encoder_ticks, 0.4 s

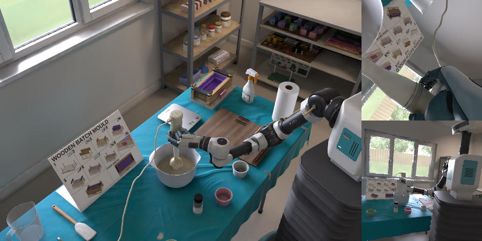R joints 6 30 92 -55 -56 -9, 466 -560 313, -3 -100 0, 100 -3 0, 44, tips 16 16 124, 24 75 125, 7 74 125, -10 43 56, -22 42 51. Torso joints 407. Base. Camera 1081 429 1434, -40 -62 -67, -84 54 0
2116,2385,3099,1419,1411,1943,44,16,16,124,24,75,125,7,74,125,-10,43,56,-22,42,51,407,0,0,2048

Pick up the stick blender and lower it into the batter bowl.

2125,2357,3034,1365,1423,2008,29,17,53,113,22,56,121,5,56,119,-11,42,56,-22,42,51,407,0,0,2048
